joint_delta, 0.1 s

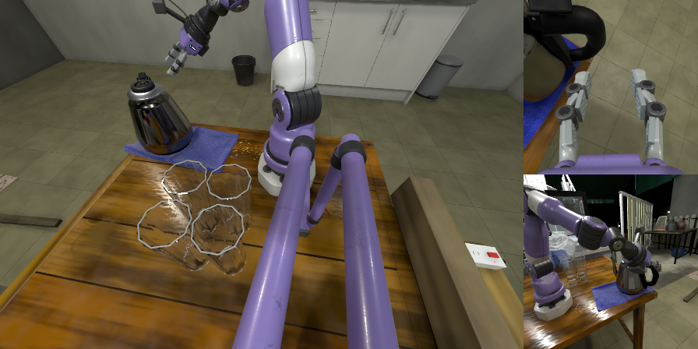R joints 56 22 100 -50 22 -56, 367 -214 174, 76 14 -64, 42 -86 30, 40. Camera 12 325 400, 10 -62 -78, -99 -16 0

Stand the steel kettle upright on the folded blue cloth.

done
